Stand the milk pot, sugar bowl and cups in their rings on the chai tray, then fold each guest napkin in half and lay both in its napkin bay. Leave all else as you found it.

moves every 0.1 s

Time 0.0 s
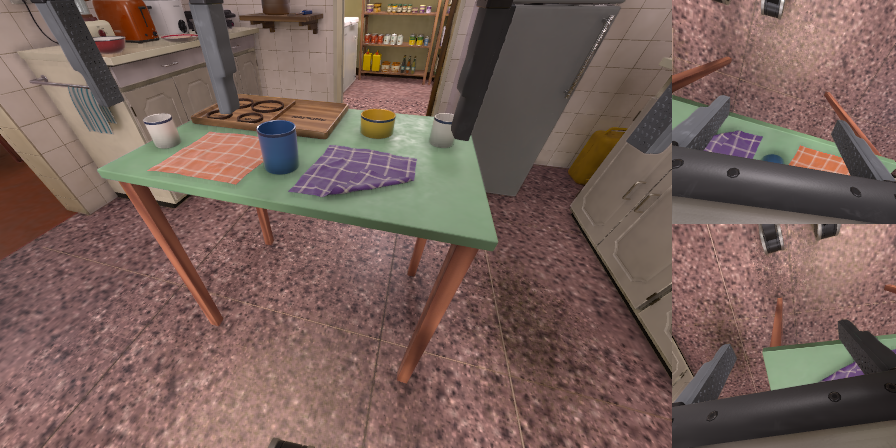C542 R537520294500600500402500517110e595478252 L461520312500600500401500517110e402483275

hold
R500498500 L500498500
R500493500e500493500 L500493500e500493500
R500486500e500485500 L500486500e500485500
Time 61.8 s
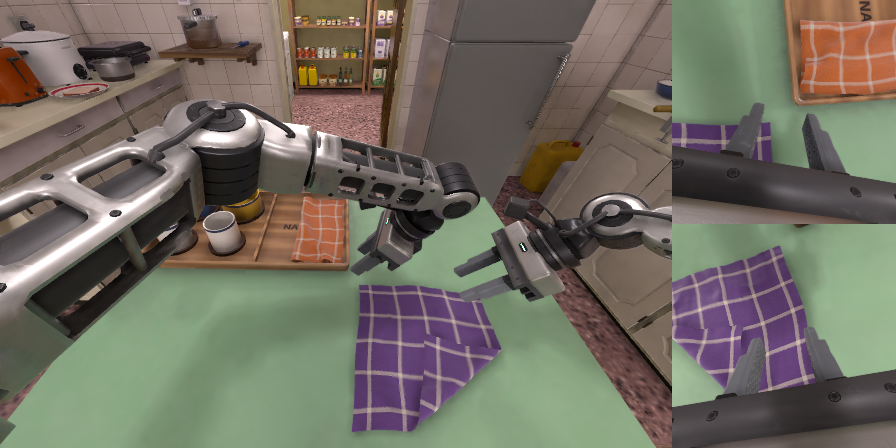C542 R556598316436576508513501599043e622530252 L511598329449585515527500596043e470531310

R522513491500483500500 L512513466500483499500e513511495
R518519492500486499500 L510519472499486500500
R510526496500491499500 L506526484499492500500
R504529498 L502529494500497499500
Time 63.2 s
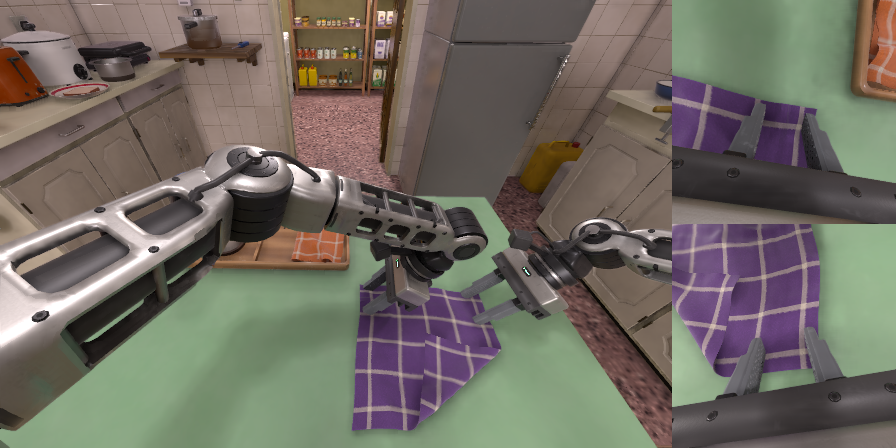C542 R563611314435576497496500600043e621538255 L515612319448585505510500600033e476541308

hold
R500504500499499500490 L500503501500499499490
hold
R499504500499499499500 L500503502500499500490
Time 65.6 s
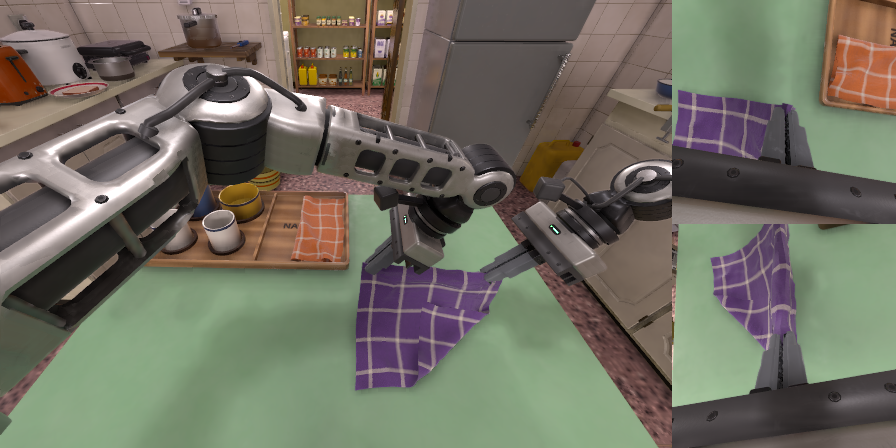C542 R561586315436577499497500600002e623528251 L514586320448585505510500599002e473524309

R497448503e500483497 L497449503e498456492
R497449503e498483499 L497449503e498458489
R497450503e497483500 L497449503e499459486
R497452503e497484501 L497452503e500464485
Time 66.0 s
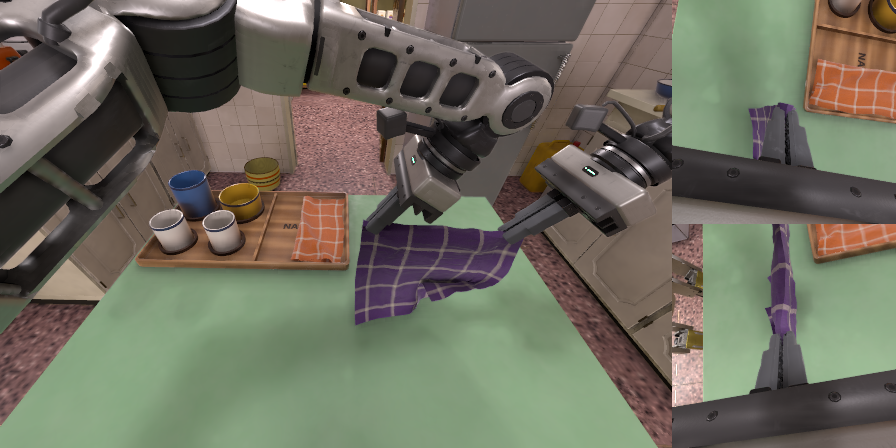C542 R560564316436577498497500600002e622520250 L513564321448585505510500599002e472505304

R497461502e497487502 L498462502e500472486
R498473502 L498474501e501479488
R499486501 L499486501
hold
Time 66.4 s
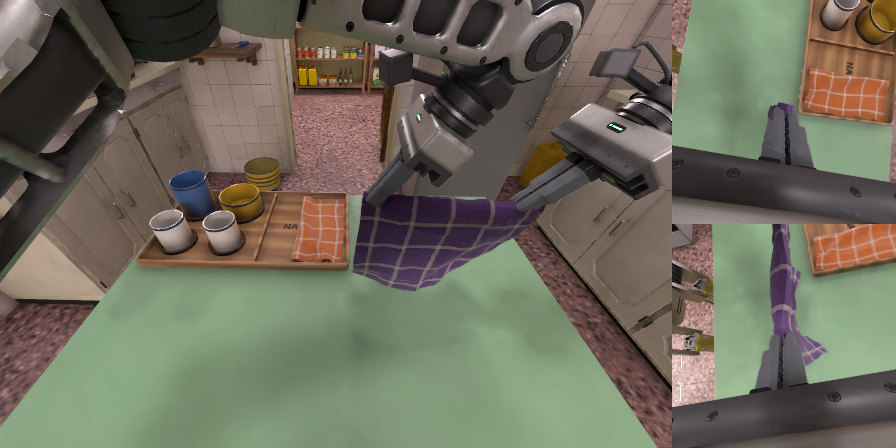C542 R559554316436577498497500600002e621516250 L512554322448585505510500599002e472496299

hold
hold
hold
hold
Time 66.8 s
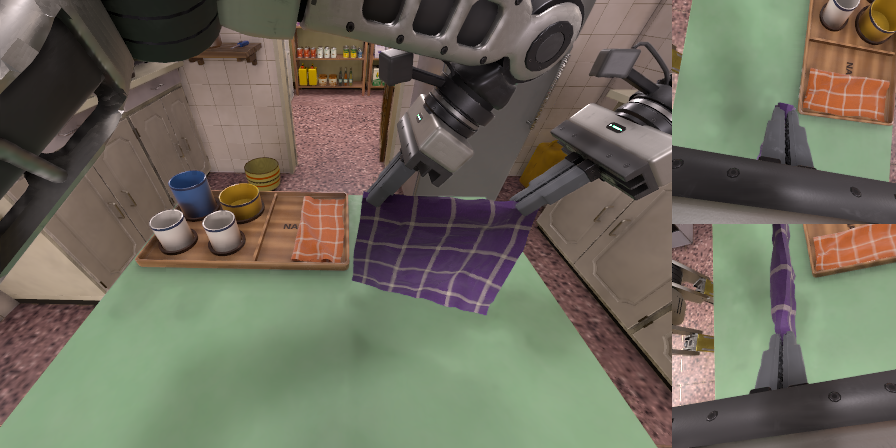C542 R559554316436577498497500600002e621516250 L512554322448585505510500599002e472496299

hold
R500501501
hold
hold
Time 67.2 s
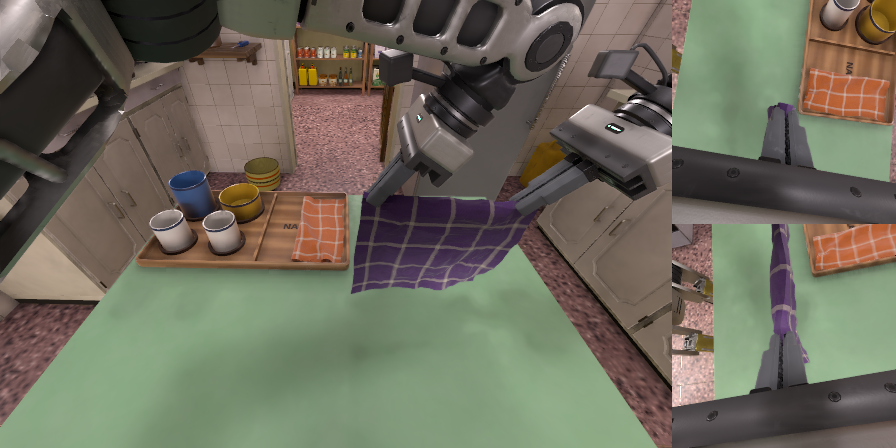C542 R559554317436577498497500600002e621516251 L512554322448585505510500599002e472496299

hold
hold
hold
hold
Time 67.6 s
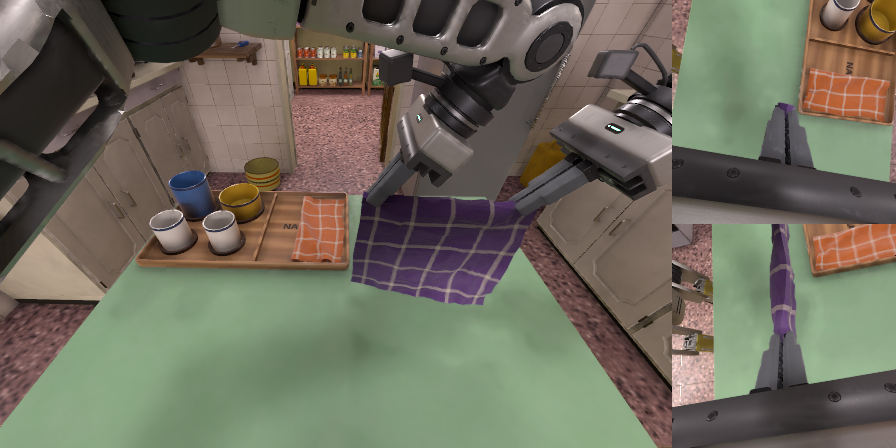C542 R559554317436577498497500600002e621516251 L512554322448585505510500599002e472496299

hold
hold
hold
hold
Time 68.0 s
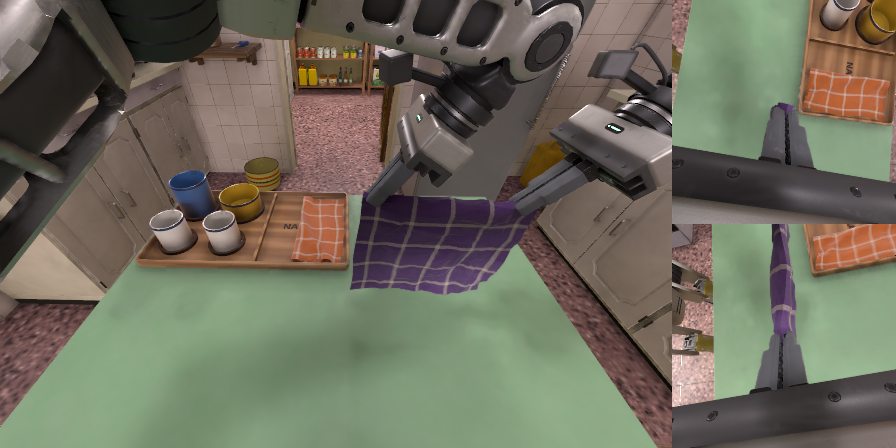C542 R559554317436577498497500600002e621516251 L512554322448585505510500599002e472496299

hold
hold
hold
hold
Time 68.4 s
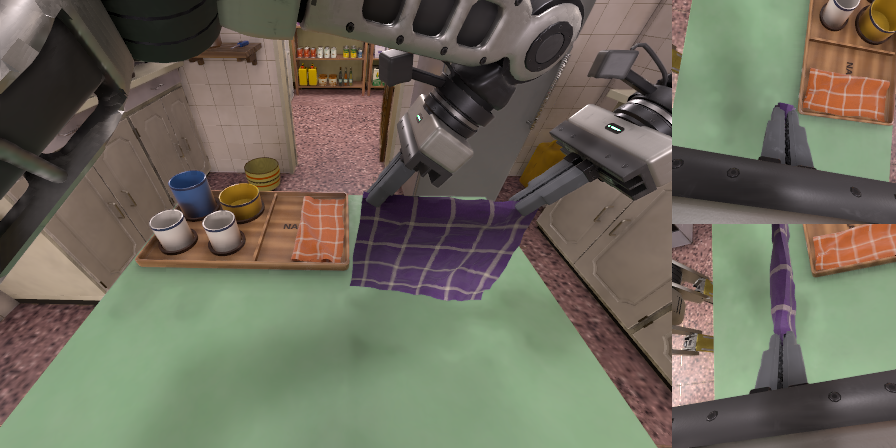C542 R559554317436577498497500600002e621516251 L512554322448585505510500599002e472496299

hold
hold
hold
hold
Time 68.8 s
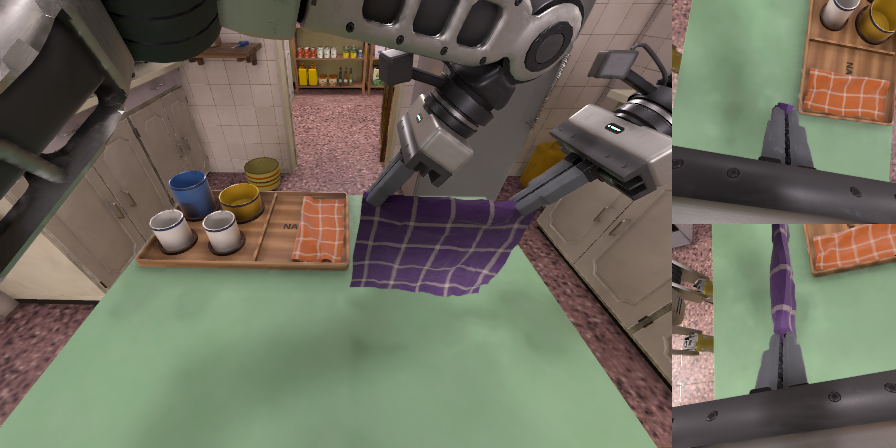C542 R559554317436577498497500600002e621516251 L512554322448585505510500599002e472496299

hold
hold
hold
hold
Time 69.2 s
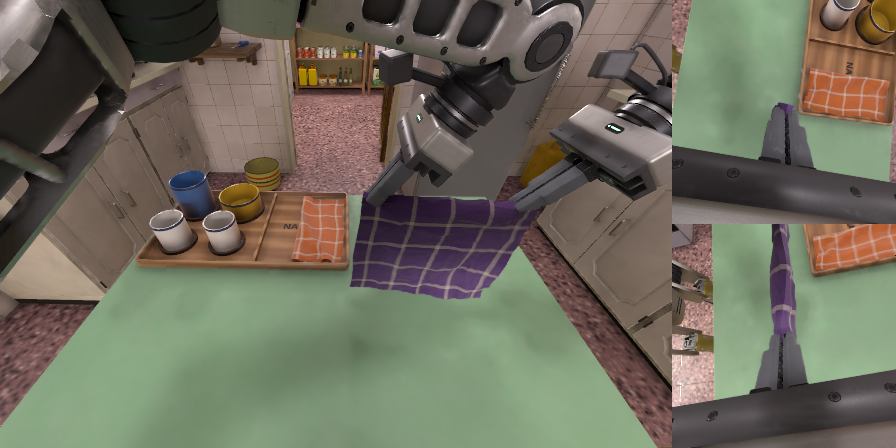C542 R559554317436577498497500600002e621516251 L512554322448585505510500599002e472496299

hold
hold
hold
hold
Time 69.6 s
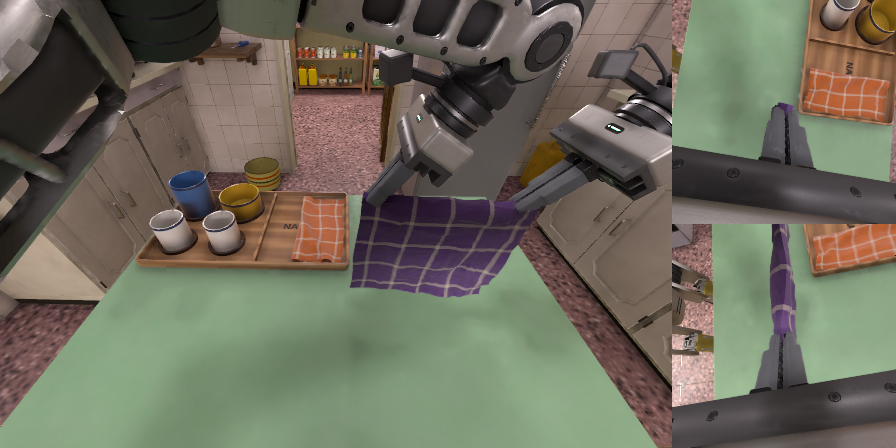C542 R559554317436577498497500600002e621516251 L512554322448585505510500599002e472496299

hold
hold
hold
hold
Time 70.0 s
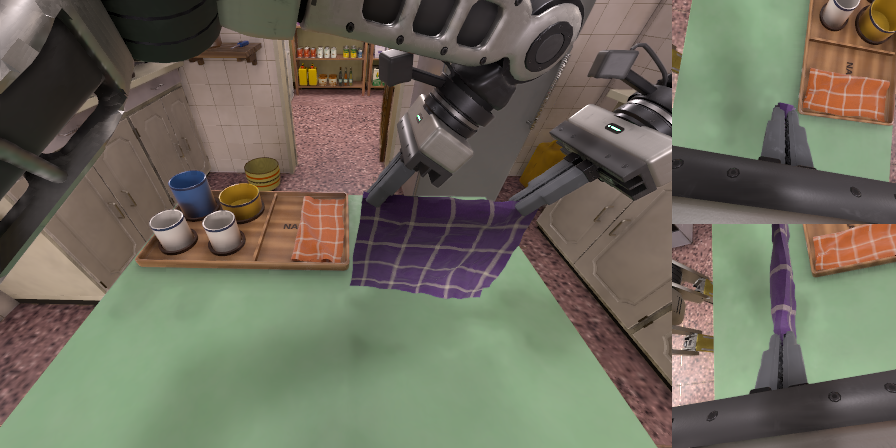C542 R559554317436577498497500600002e621516251 L512554322448585505510500599002e472496299

R497499502500504501500 L499500509500505501500
R493499504500509501500 L497501519500510501500
R490498506500513501500 L495501528501514501500
R488498507500516501500 L494501533501516501500
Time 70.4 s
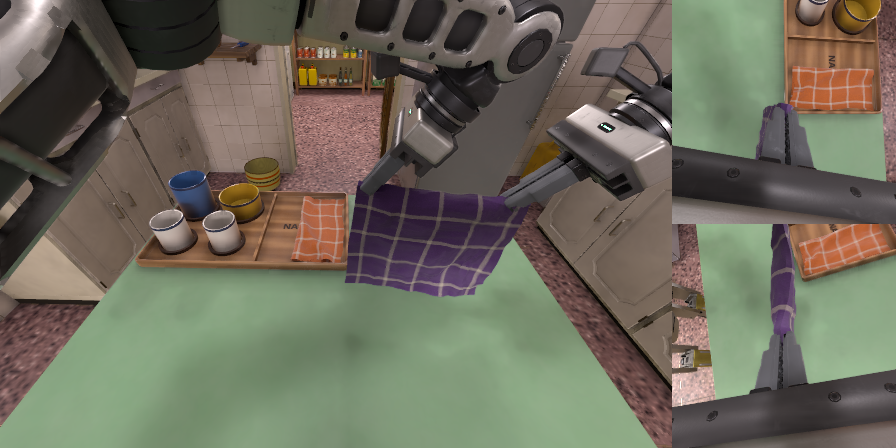C542 R556553319435576507512500599002e621516249 L510554331448584514526500597002e472497300

R487498508501517501500 L495501535501518501500e496502503
R485498508501517502500 L496500536501518501500e496501502
R484499508500518501500 L497499535501518501500e496502503
R484500509500518501500 L498500534500518501500e496504504
